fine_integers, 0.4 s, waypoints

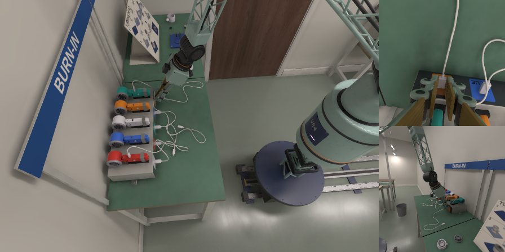R 872 -272 70, 52 0 -85, -1 100 0, 15. Base. Camera 762 433 892, -4 -52 -85, -100 8 -1
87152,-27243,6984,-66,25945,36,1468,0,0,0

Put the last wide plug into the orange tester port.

87080,-27233,6980,-52,25949,40,2998,-27,3,1
